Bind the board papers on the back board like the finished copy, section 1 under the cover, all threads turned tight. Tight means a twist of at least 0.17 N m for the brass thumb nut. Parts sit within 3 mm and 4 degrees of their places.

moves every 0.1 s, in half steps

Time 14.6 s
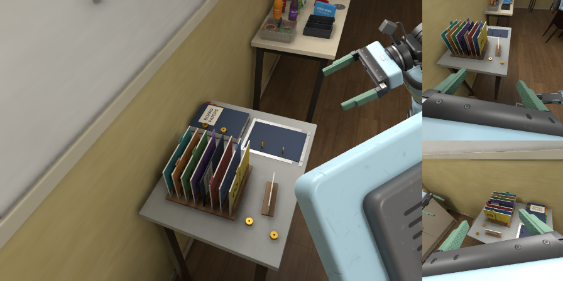C548 R567619395413549493488492599110e647662405 L508670294517554583593520468110e497693193

hold
R500494500 L500494500
R503478499e491486504 L500478500e499472493
R504460497501500503500e486470504 L500458500501500503500e500448487
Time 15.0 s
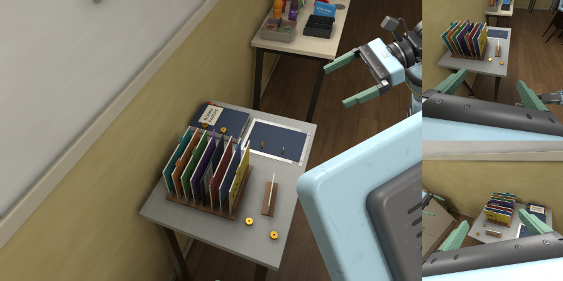C548 R567615395413549493488492599110e646660405 L509666294517554583593520468110e496691193

R504446497e489456503 L500446500e502434488
R502448501e495452502 L501448498e503438490
R500450500e495450502 L500450500e505440491
R497462501e496460500 L500462500e511448488
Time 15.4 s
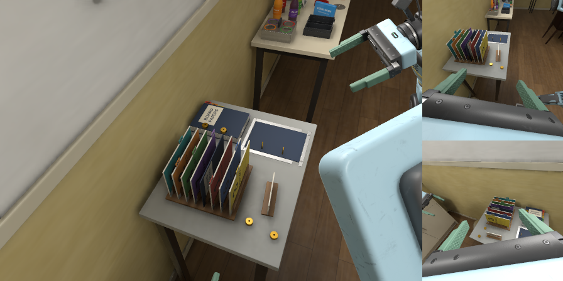C548 R568604395413548493488492599110e644650406 L509655294517554583592521468110e497677191

R496480503499500497500e494478499 L500482500499500497500e516462484
R495498502e494494499 L497498501
Re496500500
L500502500
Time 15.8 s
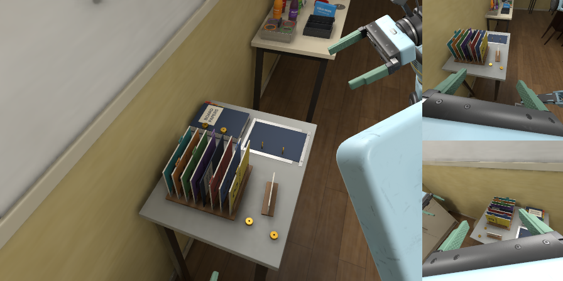C548 R567603395413550493487493599110e643648405 L508654294517554582593520468110e499672188

hold
hold
hold
B501497500
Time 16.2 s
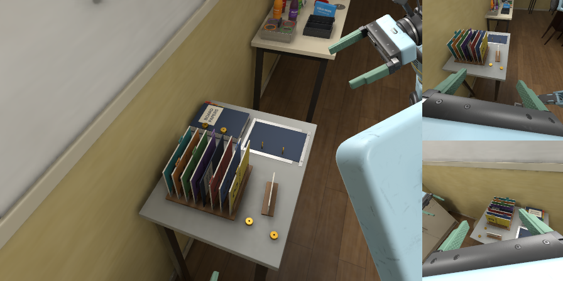C548 R567603395413549493488492599110e643648405 L508654294517554583593520468110e499672188

B502493500
B504489501
B505485501
B506481501
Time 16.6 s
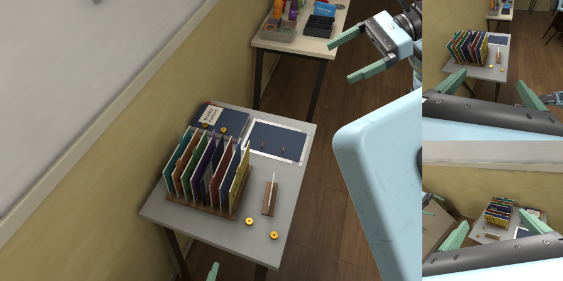C548 R567603400413549493487492599110e643647410 L509654299517554583593520468110e500672193

B507478501
B508475502
R501500503 B509472502
B510469502
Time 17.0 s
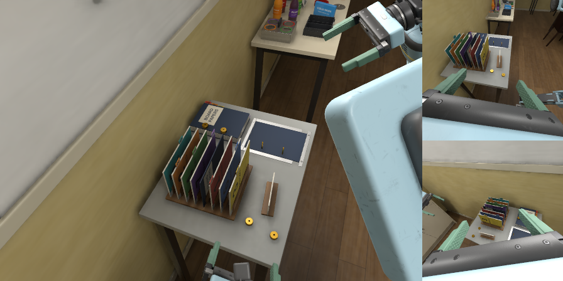C548 R567603412413549492487492599110e643647421 L510654310517554583593520468110e501672203

B511467502
B512465502
B512464502
B513462502
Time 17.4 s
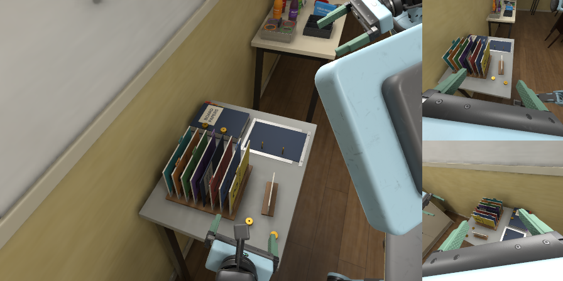C548 R567603428413549492486492599110e644647437 L510654325516554583593520469110e502672218

B513461502
B513461502
B512461502
B512462502
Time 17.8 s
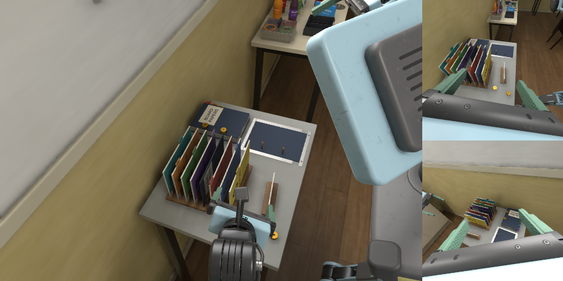C548 R568603445414549491486492599110e644647455 L511654343516554583593520470110e504672235

B512463503
B512463503
B512465502
B511468501
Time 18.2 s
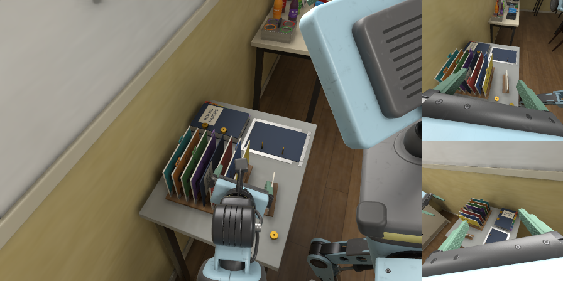C548 R568603461414549491485493599110e644647471 L512654358515554583593520470110e505672251

B510470501
B509473502
B508476502
B507479501
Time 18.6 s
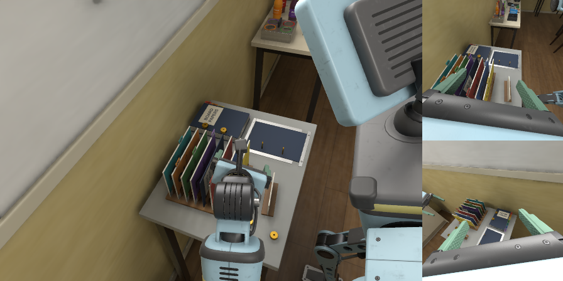C548 R568603473414549490484493599110e644647484 L512654370515554583593520471110e506672263

B505483501
B504487501
B503490501
B502494500
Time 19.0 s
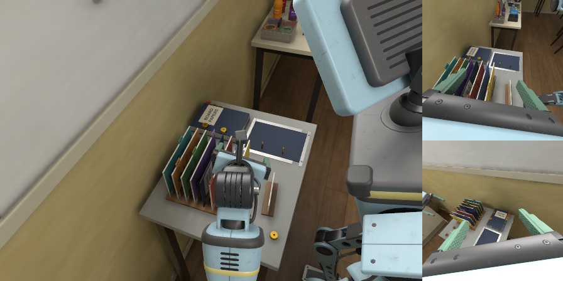C548 R568603478414549490484492598110e644647491 L513654375514554583594520471110e507672269

hold
hold
hold
hold
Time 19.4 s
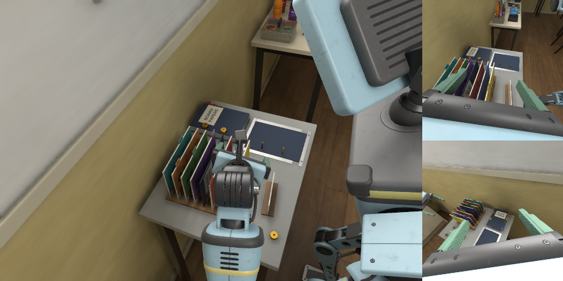C548 R568603478414549490484492598110e644647491 L513654375514554583594520471110e507672270

hold
hold
hold
hold
E512499
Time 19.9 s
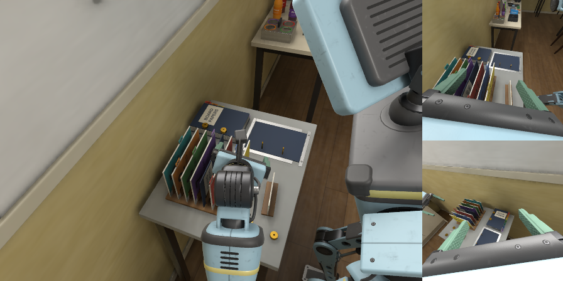C548 R568603478414549490484492598110e644647491 L513654375514554583594520471110e507672270

E535498
E561497
E572497
E561497
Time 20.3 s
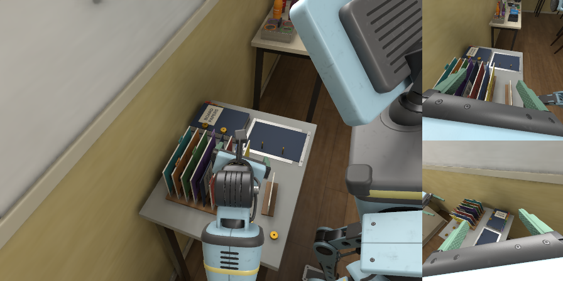C548 R568603478414549490484492598110e644647491 L513654375514554583594520471110e507672270

hold
hold
hold
hold
hold
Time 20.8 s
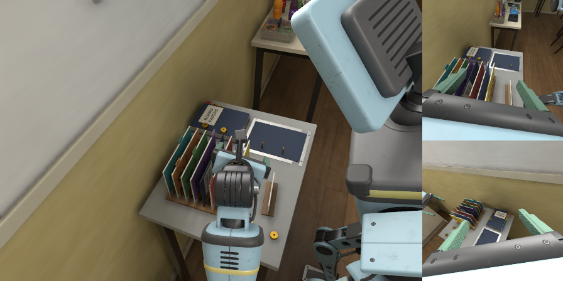C548 R568603478414549490484492598110e644647491 L513654375514554583594520471110e507672270

hold
hold
R485516492500494500460 L490496482
R466536482499486498460 L480494465
R440560470499476498460 L474492451
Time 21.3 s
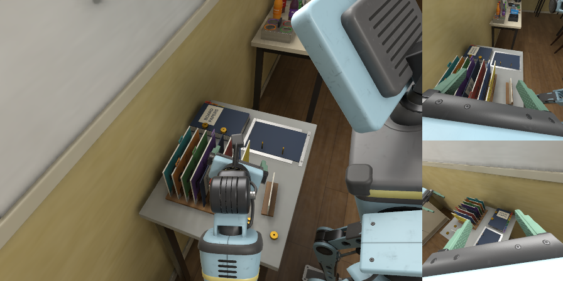C548 R563608476415550484477493597087e643650491 L510653370514554583594520471110e508671266

R423576463499468498460 L473492447
R415588457497464500460 L469490445
R414590455497464500460 L470490447
R422582459497468500469 L474492451
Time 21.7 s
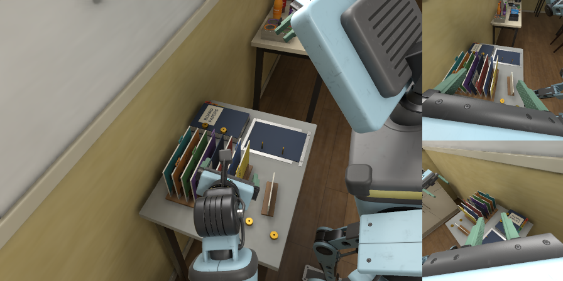C548 R545627467422550462453495588030e641655490 L504651359514554583594520471110e511669256

R432570464499472498500e498470507 L476492457
R438562469499474498500e499448511 L479492463
R448554476499478498500e489452512 L483494468
R457544481497482500500e470496508 L486498472
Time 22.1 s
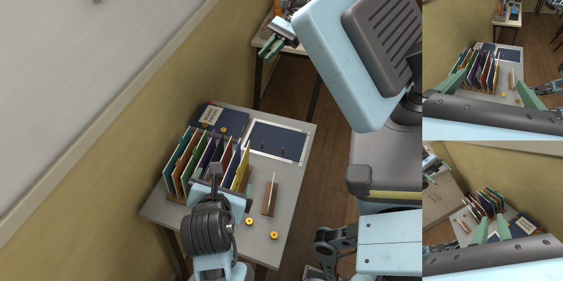C548 R533640461431551448438496579020e640647492 L500650351514554583594520471110e514667250

R462538483498484501500e447532503 L486496475
R459542483500484500500e435552498 L486494475
R444560475499478498500e416568491 L481494466
R425576465499470498500 L474492454
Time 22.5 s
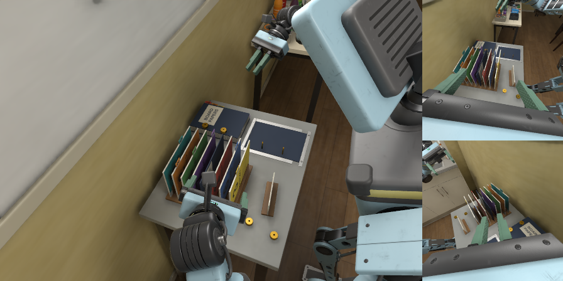C548 R522651456440550438427498568020e626657492 L496648344514554583594520471110e517666246

R417590456499464498500 L470492447
R420592450499462498500 L469490445
R435594443499464498500 L474492451
R451590437499468498500 L477492459
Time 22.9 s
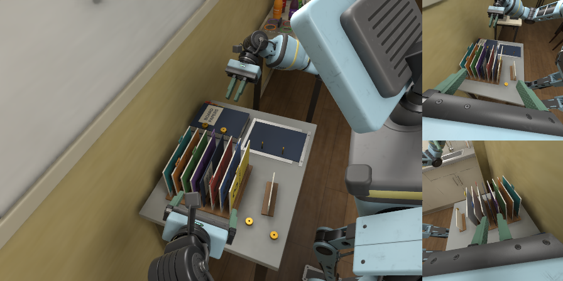C548 R507669446458550424412499548020e602671484 L490647334515554583594520471110e520663241

R459576440499476498500 L488496474
R460562447499484498500
R463546460500492500500 L500500500
R465532472
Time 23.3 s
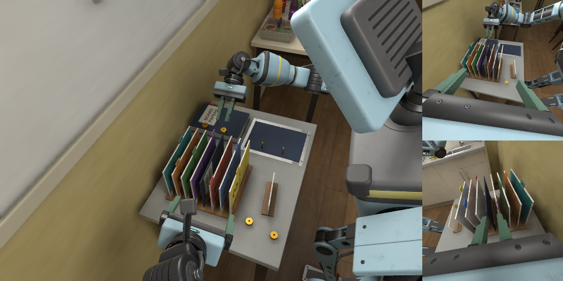C548 R498683434470550419406500535020e590677476 L489646331515554583594520471110e521663239

R477516486
R490506495
hold
hold
R492508488
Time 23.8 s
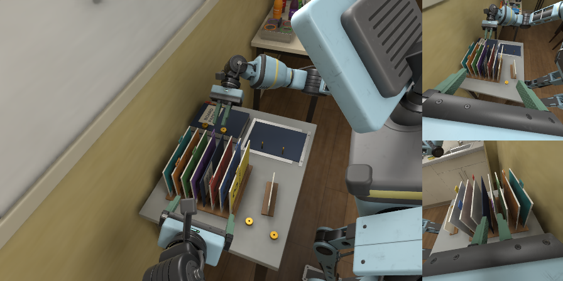C548 R496685433469550419406500535020e587677474 L489646331514554583594520471110e521663239

R483518475
R478524466
R480524465
R484522466
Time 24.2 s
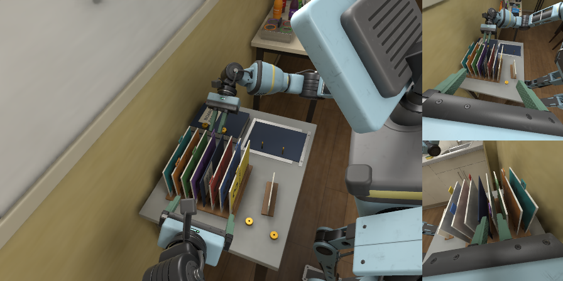C548 R492689426469550419406500535020e584680471 L489646331515554583594520471110e521663239

R489518472
R494510484502500499500
hold
hold
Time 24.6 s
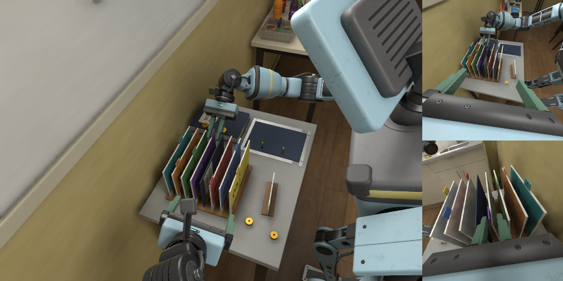C548 R490692422470551419406500535020e583681469 L489646331515554583594520471110e521663239

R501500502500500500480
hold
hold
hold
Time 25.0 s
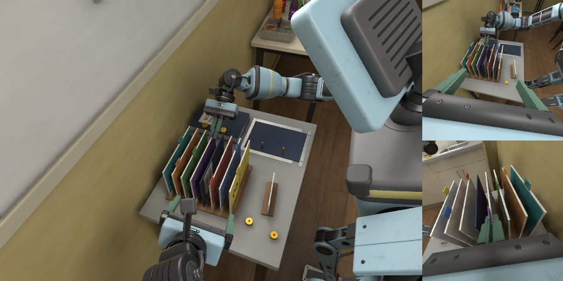C548 R490692422470551419406500535004e583681469 L489646331515554583594520471110e521663239

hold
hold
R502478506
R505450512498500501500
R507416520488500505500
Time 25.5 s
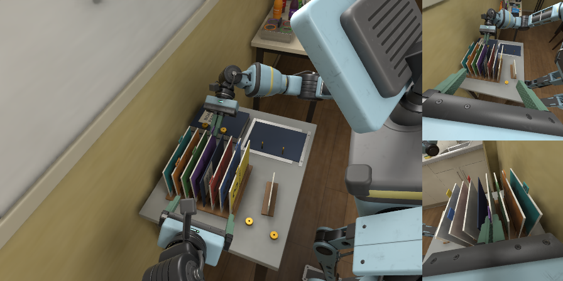C548 R491687424469551419407500536004e583679471 L489646331515554583594520471110e521663239

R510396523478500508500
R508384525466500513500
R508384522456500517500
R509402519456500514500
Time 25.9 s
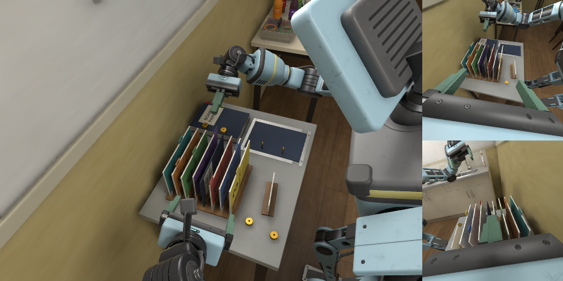C548 R493663429466528410407500536000e583677473 L489646331515554583594520471110e521663239

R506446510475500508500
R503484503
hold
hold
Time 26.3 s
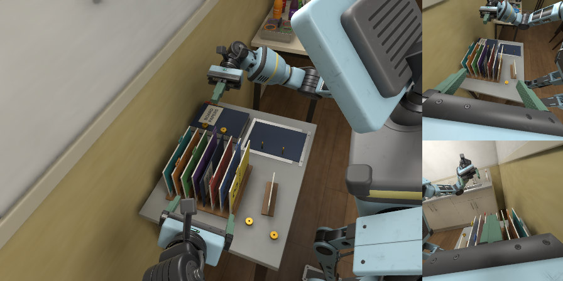C548 R493656430465517408407500536000e584677472 L489646331515554583594520471110e521663239

R500500500
R501508504504500499520
R504520510509500498500
R507538518516500494500
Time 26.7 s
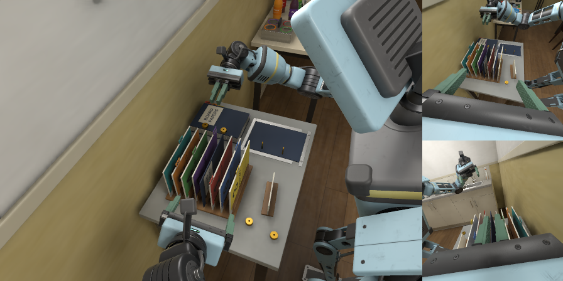C548 R494658431465520409407500536019e584677473 L489646331514554583594520471110e521663239

R509558526525500489500
R512572532531500489500
R512580535533500490500
R508578522529498491500
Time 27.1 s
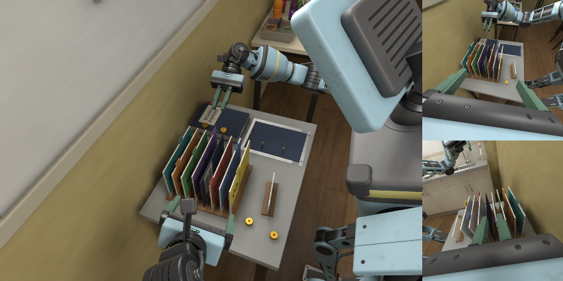C548 R496673437467541415407499536020e587675476 L489646331514554583594520471110e521663239

R500570500520500493500
R494558484512500495500
R492542478
R493524482502500499500
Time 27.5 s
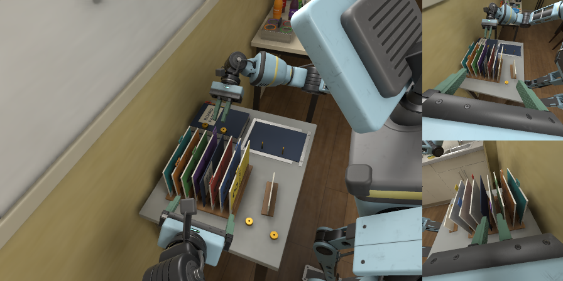C548 R496684436469550419406499535020e587676475 L489646331515554583594520471110e521663239

hold
hold
R500500500
hold
hold
